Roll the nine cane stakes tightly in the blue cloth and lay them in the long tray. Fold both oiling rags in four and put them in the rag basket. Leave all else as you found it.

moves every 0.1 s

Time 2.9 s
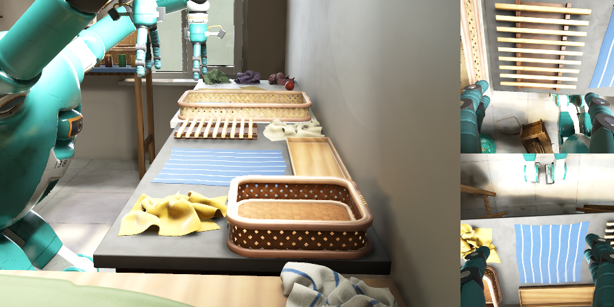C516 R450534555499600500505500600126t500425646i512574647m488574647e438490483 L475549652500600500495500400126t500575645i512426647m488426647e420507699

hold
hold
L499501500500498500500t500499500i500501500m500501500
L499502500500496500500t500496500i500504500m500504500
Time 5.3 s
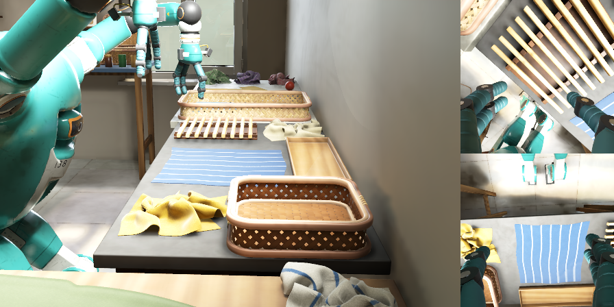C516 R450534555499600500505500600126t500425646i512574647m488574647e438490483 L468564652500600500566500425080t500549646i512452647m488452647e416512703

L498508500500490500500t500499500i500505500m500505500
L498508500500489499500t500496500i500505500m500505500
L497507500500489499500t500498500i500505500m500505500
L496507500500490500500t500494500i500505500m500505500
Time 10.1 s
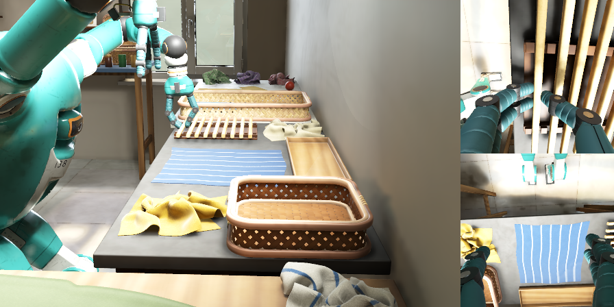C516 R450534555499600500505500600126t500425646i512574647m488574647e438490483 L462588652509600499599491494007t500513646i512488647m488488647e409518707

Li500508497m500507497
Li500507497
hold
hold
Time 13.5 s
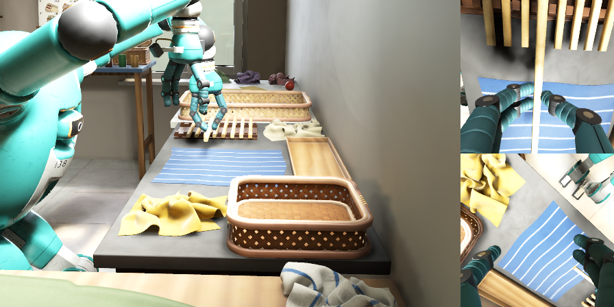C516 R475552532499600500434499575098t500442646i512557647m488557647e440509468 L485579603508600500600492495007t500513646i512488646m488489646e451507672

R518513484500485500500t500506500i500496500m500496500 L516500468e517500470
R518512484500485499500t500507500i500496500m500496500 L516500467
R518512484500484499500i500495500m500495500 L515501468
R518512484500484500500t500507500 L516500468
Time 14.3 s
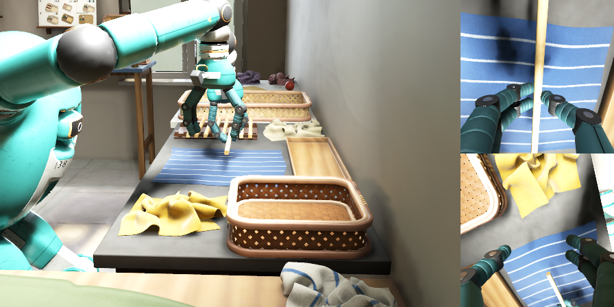C516 R490563517500600500408500538074t500456646i512547647m488547647e440518464 L498579575508600500599492495007t500513646i512489646m488489646e463510644

R512511492499488500500i500495500m500495500e502503501 L510505482
R511511495500489500500t500504500i500495500m500495500e502503501 L508507486
R510511495500489500500i500495500m500495500 L506508489
R509511495500490500500t500504500i500495500m500495500 L505508490
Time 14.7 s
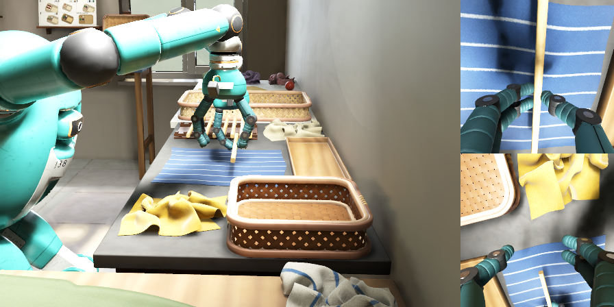C516 R495568515500600500402500522064t500460646i512541647m488541647e441519464 L502582569509600500599491495007t500513646i512489646m488489646e464513636

R509511496500491500500t500504500i500495500m500495500 L505509490
R509510496500491499500t500505500i500495500m500495500 L505508491
R508510496500491499500t500505500i500495500m500495500 L505507491
R506507497500493500500t500503500i500498500m500498500 L504505493
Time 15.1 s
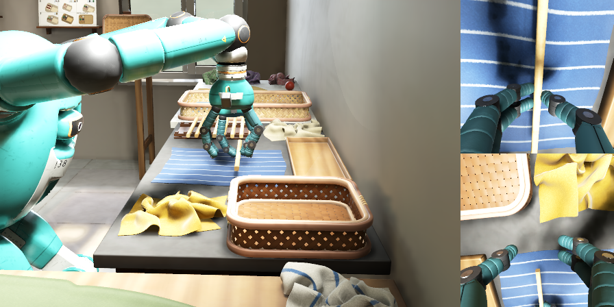C516 R499572513500600500400500508053t500465646i512536647m488536647e442522464 L504586565509600500599491494007t500513646i512489646m488489646e465515631

R504504498500496500500t500511498i500492499m500492499 L502503496
R502502499500498500500t500504499i500497499m500497499 L501501498
Rt500499500i500499500m500499500
hold
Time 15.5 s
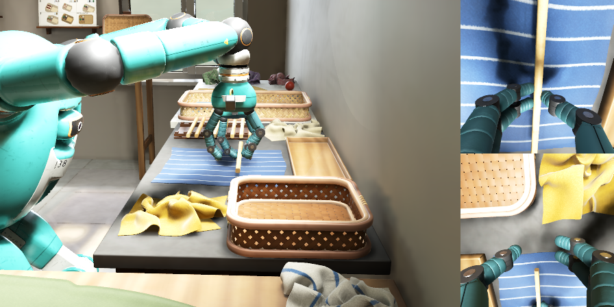C516 R499573512500600500400500505046t500469645i512532646m488532646e443523465 L504586564509600500599491494007t500513646i512489646m488489646e465516630

hold
L500502500
L500503500
L500505500
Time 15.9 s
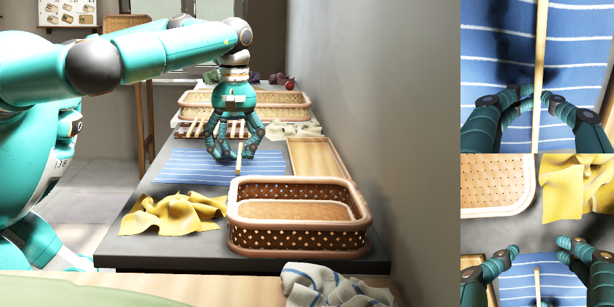C516 R499573512500600500400500505049t500466646i512533647m488533647e443523465 L504587564509600500599491495007t500513646i512489646m488489646e466517630

L500506500
L500507500
L500506500
L500505500
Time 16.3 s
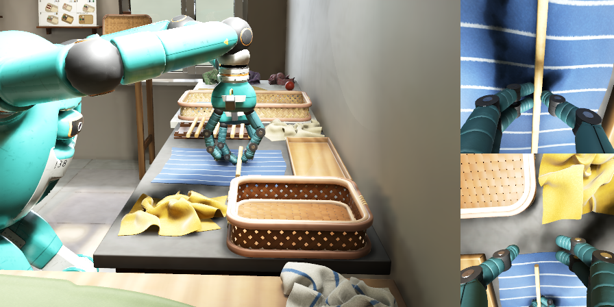C516 R499573512500600500400500505049t500466646i512533647m488533647e443523465 L504590564509600500599491494007t500513646i512489646m488489646e466518630

L500503500
L500502500
hold
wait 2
Lt500495498i500503499m500503499
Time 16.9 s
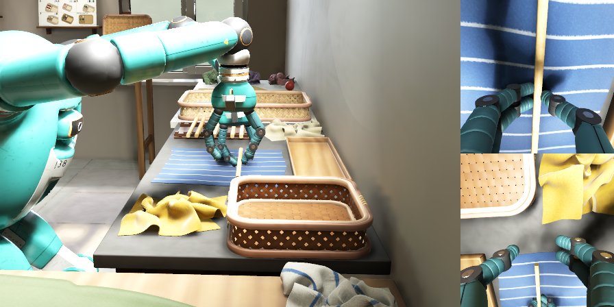C516 R499573512500600500400500505049t500466646i512533647m488533647e443523465 L504591564509600500599491494007t500513646i512489646m488489646e466518629

Lt500501500i500501500m500501500
Lt500502500i500499500m500498500
Lt500503500i500497500m500497500
Lm500497500
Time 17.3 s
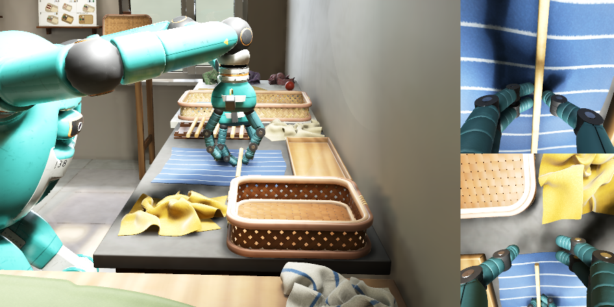C516 R499573512500600500400500505049t500466646i512533647m488533647e443523465 L504591564509600500599491494011t500515646i512487647m488487647e466518629

Lt500502500
hold
Li500499500m500499500
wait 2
L500497500
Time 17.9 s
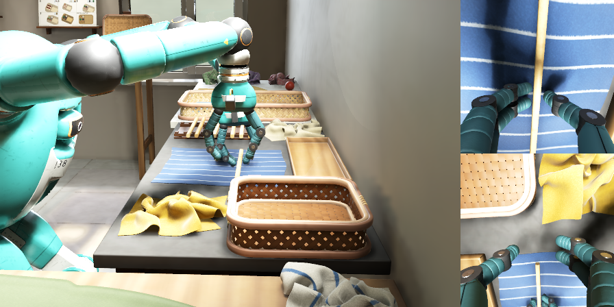C516 R499573512500600500400500505049t500466646i512533647m488533647e443523465 L504591564509600500599491494015t500517646i512485647m488484647e466518629

L500493501
L499489504
L497485508
L494481517
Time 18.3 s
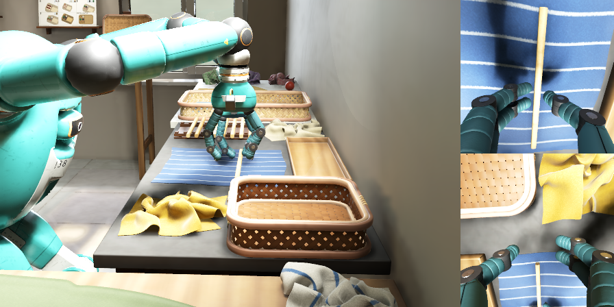C516 R499573512500600500400500505049t500466646i512533647m488533647e443523465 L503585567509600500599491494015t500517646i512485647m488484647e465516632

L492480525
L493483524
L495487518e494488516
R500500500 L497494509
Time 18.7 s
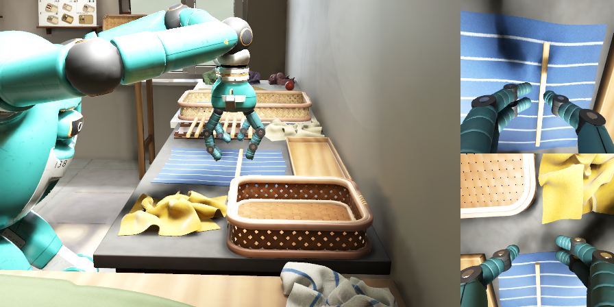C516 R499573513500600500400500505049t500466646i512533647m488533647e443523465 L501578576509600500599491495015t500517646i512485647m488484647e463510642

hold
hold
hold
L496500507
L492500517
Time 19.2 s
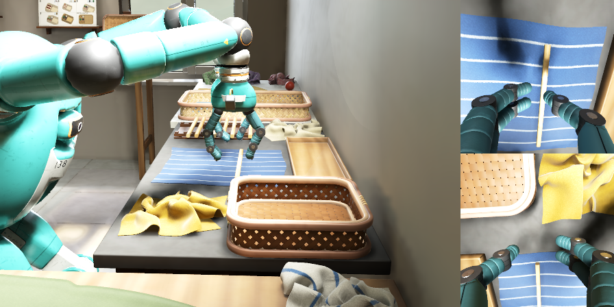C516 R499573512500600500400500505049t500466646i512533647m488533647e443523465 L500578577509600500599491494015t500517646i512485647m488484647e462509644

L487500528
L482500536
L480499539
L479500541
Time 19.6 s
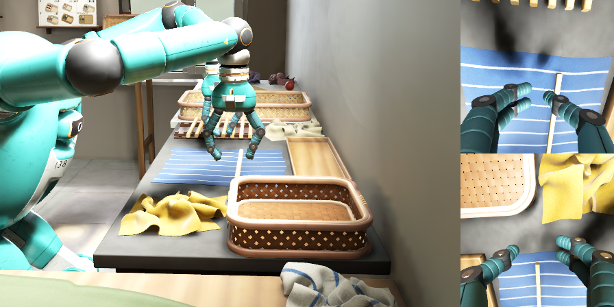C516 R499573513500600500400500505049t500466646i512533647m488533647e443523465 L494578590509600500599491495015t500517646i512485647m488484647e458508659

L480500540
L479500541
L479500541e474498537
L480500541
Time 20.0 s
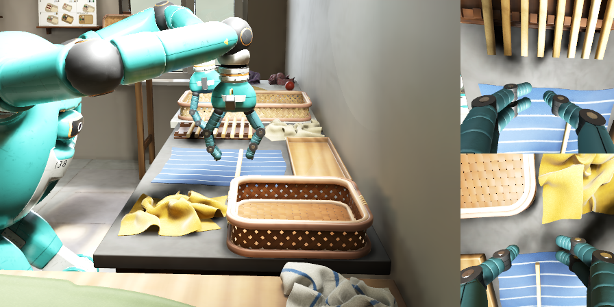C516 R499573513500600500400500505049t500466646i512533647m488533647e443523465 L484578610509600499599491495015t500517646i512485647m488484647e448508677

L480500540
L480500540
L481501540
L483503540
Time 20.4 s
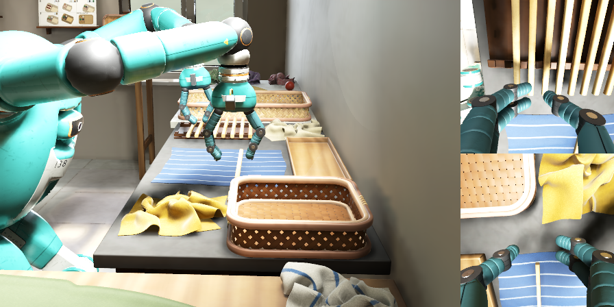C516 R499573513500600500400500505049t500466646i512533647m488533647e443523465 L475578628509600499599491495015t500517646i512485647m488484647e434510693

L487506538
L490508535
L491509534501500500500
L492509532
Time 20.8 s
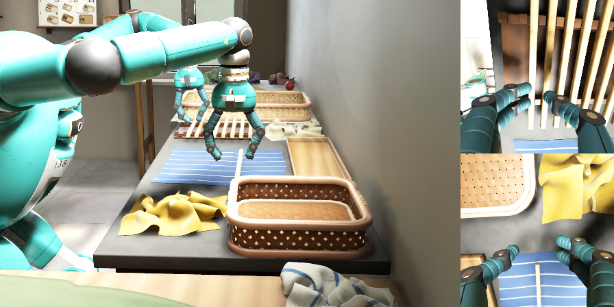C516 R499573513500600500400500505049t500466646i512533647m488533647e443523465 L470582644509600499599491494015t500517646i512485647m488484647e419515703

L495509524
L497509515
L499508506
L500507501
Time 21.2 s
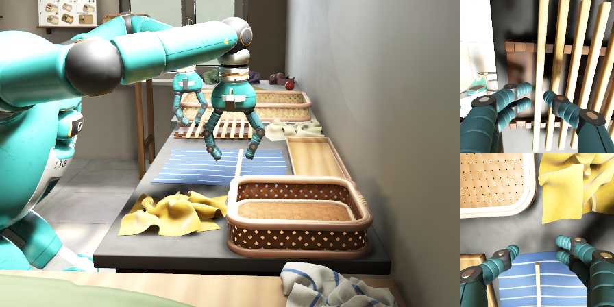C516 R499573513500600500400500505049t500466646i512533647m488533647e443523465 L468585651509600500599491494015t500517646i512485647m488484647e413517706

L500505500
L500505500
L500504500
L500503500
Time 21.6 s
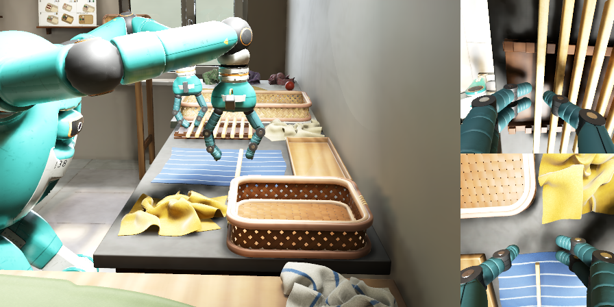C516 R499573513500600500400500505049t500466646i512533647m488533647e443523465 L468588652509600500599491494015t500516646i512485647m488484647e414517706

Lt500501500
hold
hold
Lt500496500i500505500m500505500
hold
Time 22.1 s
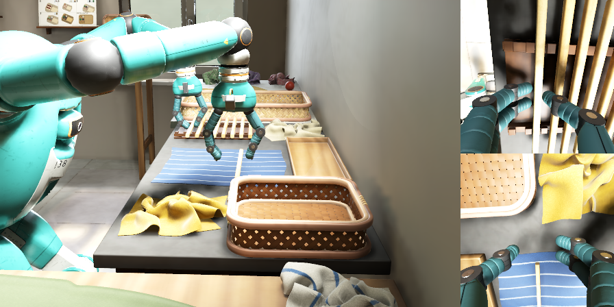C516 R499573513500600500400500505049t500466646i512533647m488533647e443523465 L468588652509600500599491494011t500515645i512486647m488486647e414517706

Lt500495500i500505500m500505500
Lt500499500i500501500m500501500
Lt500497498i500503498m500503498
Lt500493497i500506497m500506497
Lt500491496i500507497m500507497
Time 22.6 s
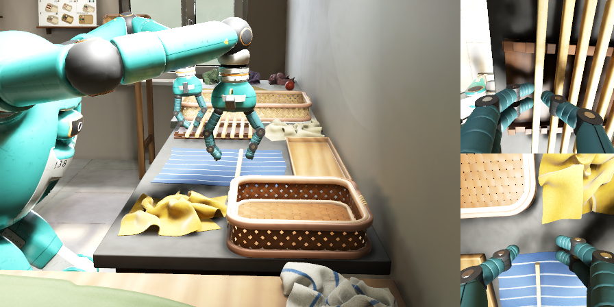C516 R499573513500600500400500505049t500466646i512533647m488533647e443523465 L468588652509600500599491494008t500513645i512488646m488488646e414517706

hold
hold
hold
L500498500
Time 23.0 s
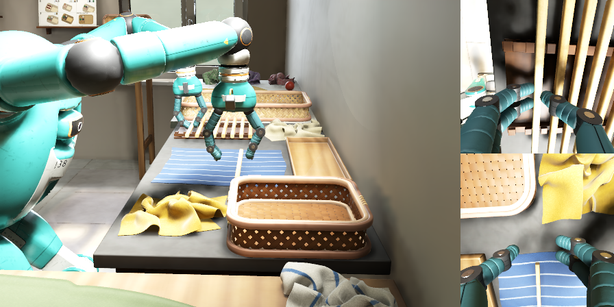C516 R499573513500600500400500505049t500466646i512533647m488533647e443523465 L468588652509600500599491494007t500513645i512488646m488488646e414517706

L500496500
L500494499
L501492498
L502488493
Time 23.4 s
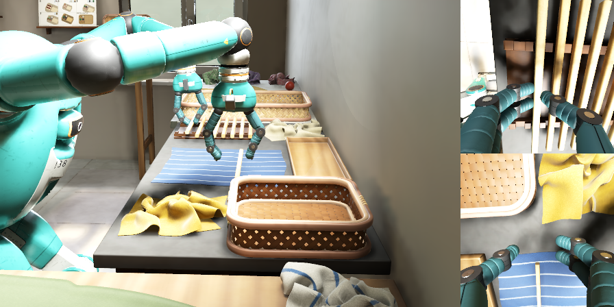C516 R499573513500600500400500505049t500466646i512533647m488533647e443523465 L469585651509600500599491495007t500513645i512488646m488488646e414517706

L505486486
L509487476e522490488
L512490468e530487482
L515495462
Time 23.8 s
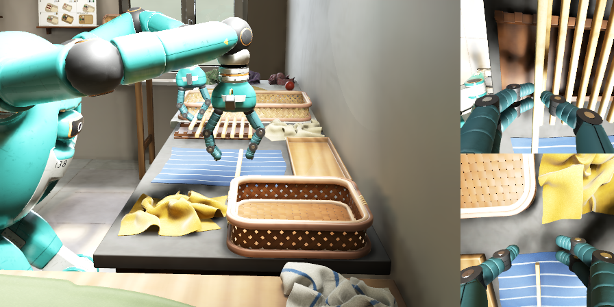C516 R499573513500600500400500505049t500466646i512533647m488533647e443523465 L473580639509600500599491494007t500513645i512488646m488488646e423513700

L517499458
L518500456
L518500456
L518500456e533492466
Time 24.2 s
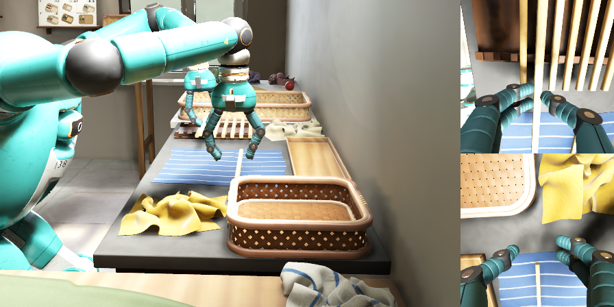C516 R499573513500600500400500505049t500466646i512533647m488533647e443523465 L481580620509600500599491494007t500513645i512488646m488488646e440510687

L517501457499500500500
L517500457
L518500457
L518500457
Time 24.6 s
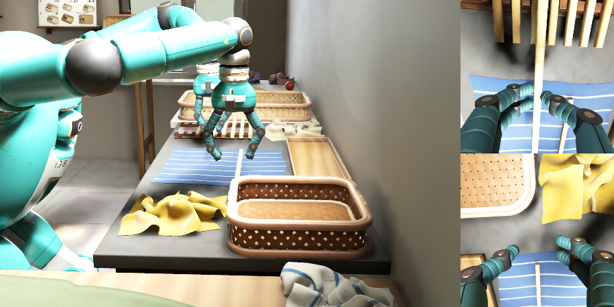C516 R499573513500600500400500505049t500466646i512533647m488533647e443523465 L488580601508600500599492495007t500513645i512488646m488488646e453508670

L517500457
L517500456e518500458
L517500456e515500457
L517501458
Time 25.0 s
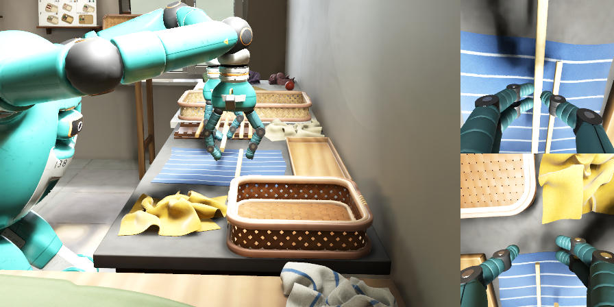C516 R499573513500600500400500505049t500466646i512533647m488533647e443523465 L496580581508600500599492495007t500513645i512488646m488488646e461509651

L515503462
L511506468
L508509475
L505512481
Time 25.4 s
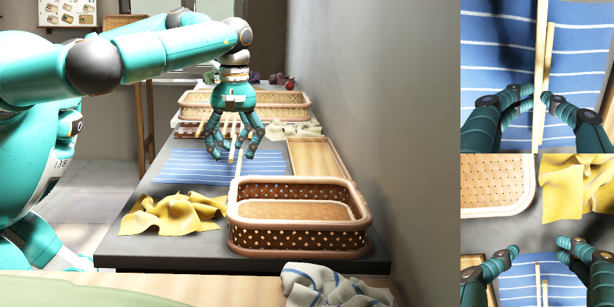C516 R499573513500600500400500505049t500466646i512533647m488533647e443523465 L500583568509600500599491494007t500513645i512488646m488488646e464512636

L503512485
L502511491
L501508496
L500507499
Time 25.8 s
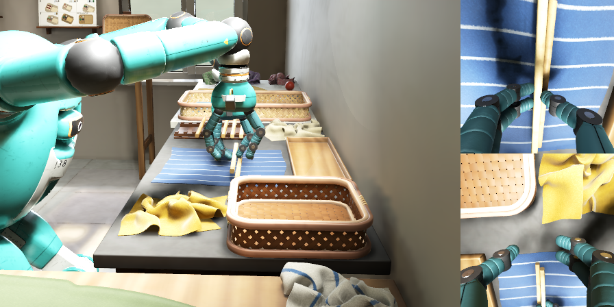C516 R499573513500600500400500505049t500466646i512533647m488533647e443523465 L501587565509600500599491494007t500513645i512488646m488488646e465515631

L500506500
L500505500
L500503500
hold
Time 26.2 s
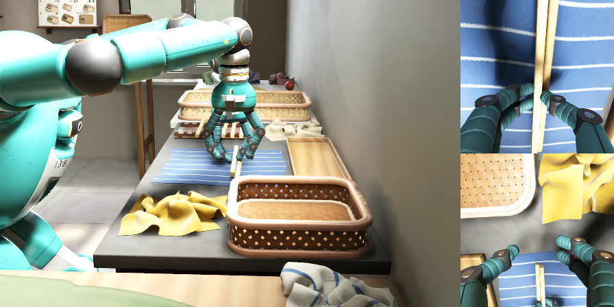C516 R499573513500600500400500505049t500466646i512533647m488533647e443523465 L501589565509600500599491494007t500513645i512488646m488488646e466516631

hold
Lt500494498i500504499m500504499
Lt500502501i500499501m500498501
Lt500510503i500492502m500492502
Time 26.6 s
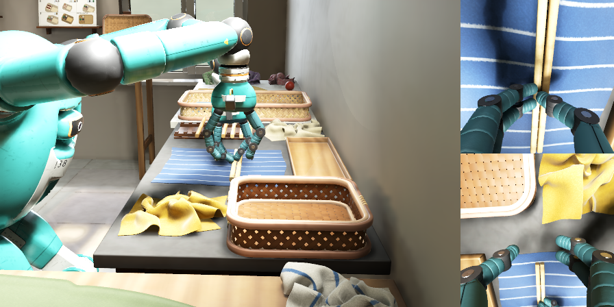C516 R499573513500600500400500505049t500466646i512533647m488533647e443523465 L501589565509600500599491494000t500508643i512492646m488491646e466517631

hold
hold
Li500497500
Lm500499500
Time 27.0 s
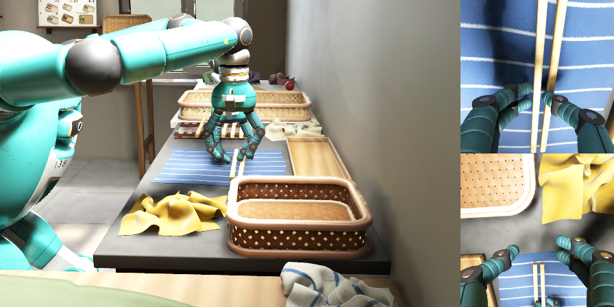C516 R499573513500600500400500505049t500466646i512533647m488533647e443523465 L501589565509600500599491494013t500515645i512485647m488485647e466517631

Lt500502501
Lt500502500
hold
Lt500502500
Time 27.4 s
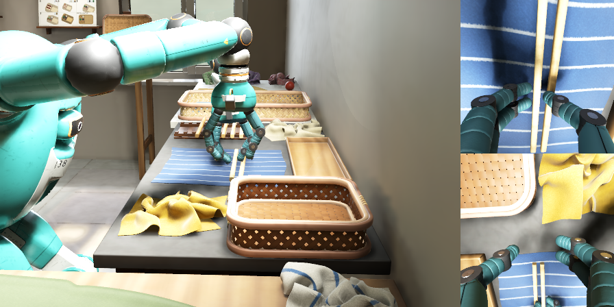C516 R499573513500600500400500505049t500466646i512533647m488533647e443523465 L501589565509600500599491494014t500516645i512484646m488485647e466516631

hold
L500497500
L500494501
L498490506t500499500
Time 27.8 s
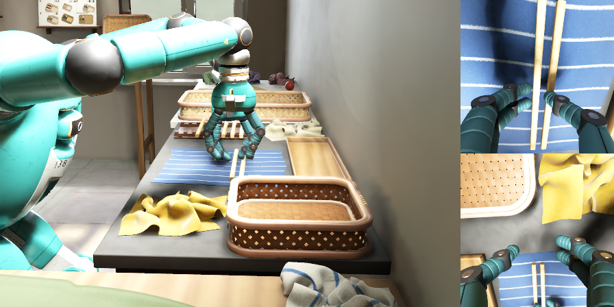C516 R499573513500600500400500505049t500466646i512533647m488533647e443523465 L501587565509600500599491494016t500518645i512484646m488485647e465516631

L495488514t500499500
L490490528
L487493539e491488541
L485495545e488489545
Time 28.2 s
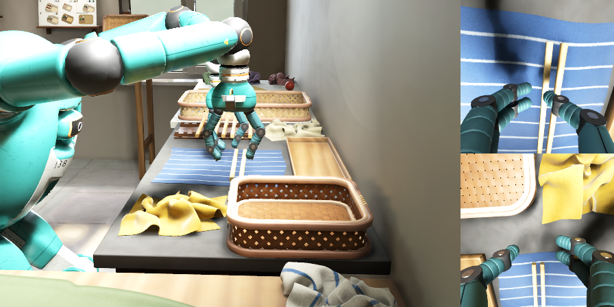C516 R499573513500600500400500505049t500466646i512533647m488533647e443523465 L496583579509600499599491495015t500517645i512484646m488485647e463512644

L484496546e486492545
L484497547e483494545
L484496547
L484495547
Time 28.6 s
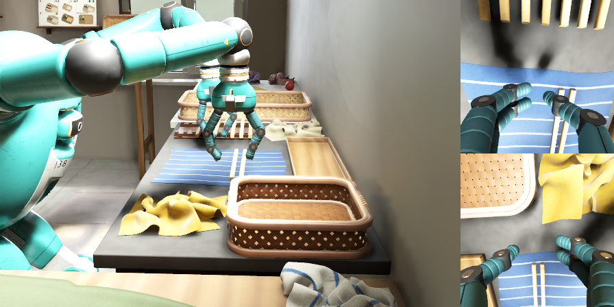C516 R499573513500600500400500505049t500466646i512533647m488533647e443523465 L490582597509600499599491495015t500517645i512484646m488485647e456509664

L484495546
L484496547
L484496547
L484496547e467501535
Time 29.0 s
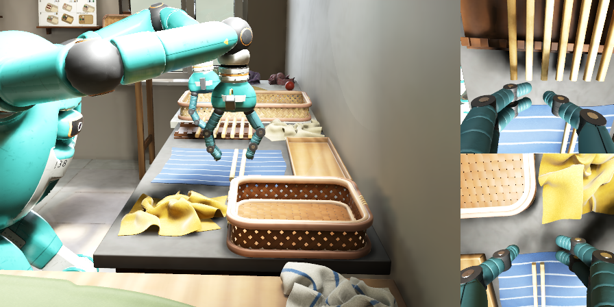C516 R499573513500600500400500505049t500466646i512533647m488533647e443523465 L482580620509600499599491494015t500517645i512484646m488485647e444510683

L485498545
L487501543
L489505542
L492507540501500500500
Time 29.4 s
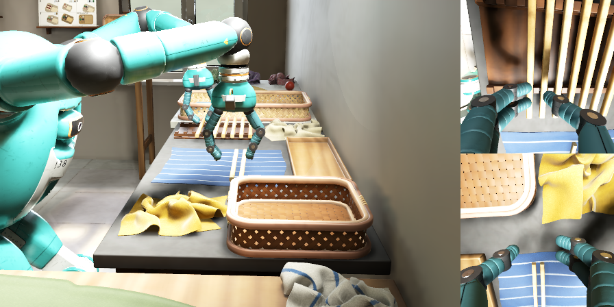C516 R499573513500600500400500505049t500466646i512533647m488533647e443523465 L477581639509600499599491494015t500517645i512484646m488485647e429512697

L493509538
L494509531
L496509521
L498509511
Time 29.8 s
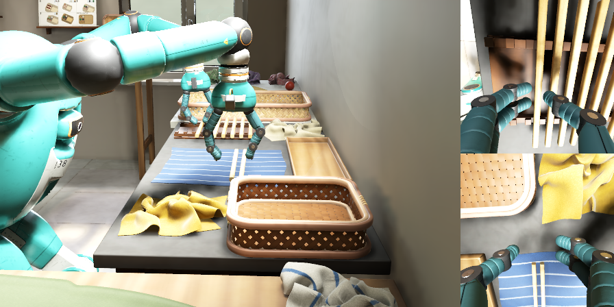C516 R499573513500600500400500505049t500466646i512533647m488533647e443523465 L475585651509600499599491494015t500517645i512484646m488485647e419516703

L500508504
L500506501
L500505500
L500504499
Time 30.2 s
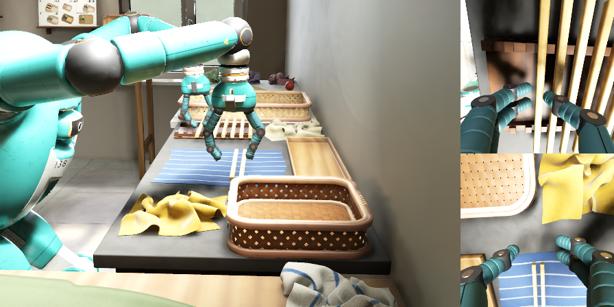C516 R499573513500600500400500505049t500466646i512533647m488533647e443523465 L475587651509600500599491494015t500517645i512484646m488485647e418516704

L500503499
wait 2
Lt500501501
hold
Lt500497500i500504500m500505500
Lt500495500i500505500
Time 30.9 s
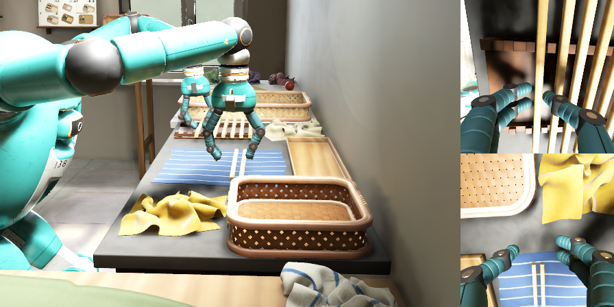C516 R499573513500600500400500505049t500466646i512533647m488533647e443523465 L475588651509600500599491494013t500516646i512485646m488485647e419516704

Lt500495500m500505500
Lt500499500i500505500m500501500
Lt500497499i500502499m500503499
Lt500494497i500504498m500506498
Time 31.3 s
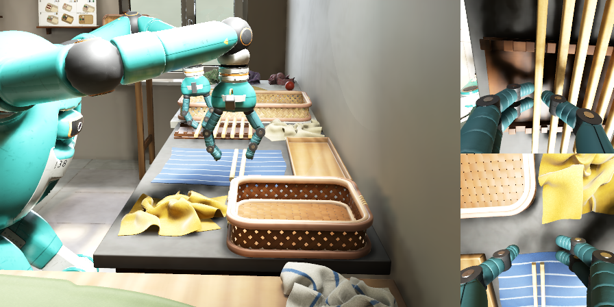C516 R499573513500600500400500505049t500466646i512533647m488533647e443523465 L475588651509600500599491494009t500514646i512488647m488488647e419516704

Lt500490496i500506497m500508497
Lm500507497
Lm500508497
Li500506498
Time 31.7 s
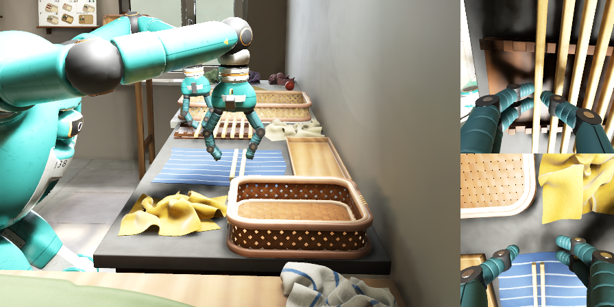C516 R499573513500600500400500505049t500466646i512533647m488533647e443523465 L475588651509600500599491494007t500513646i512489646m488489647e419516704

hold
hold
L500499500
L500497500
L500494499
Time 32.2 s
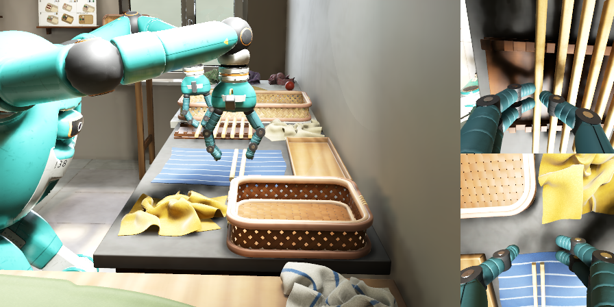C516 R499573513500600500400500505049t500466646i512533647m488533647e443523465 L475587651509600500599491494002t500510645i512490646m488491646e418516704

L501491498
L503488491t500499500i500501500m500502500
L506485483t500499500i500501500m500501500
L509487473i500502500m500502500e523489485
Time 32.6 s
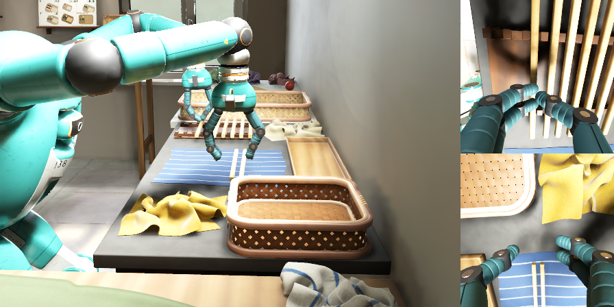C516 R499573513500600500400500505049t500466646i512533647m488533647e443523465 L477581646509600500599491494000t500506643i512494645m488495645e421515702

L513492464t500500502i500502501m500501501
L515496458t500500502
L516499455t500503502i500498501m500498501
L517500453t500498499i500502499m500502499e537493466
